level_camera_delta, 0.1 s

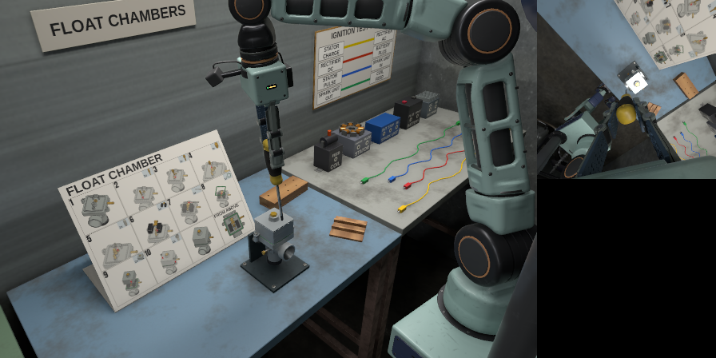R -2 366 706, 10 99 7, -33 -3 94, 31. Base. Camera 719, -1 52 86, 100 3 0

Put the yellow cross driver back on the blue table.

R483537460503492493490
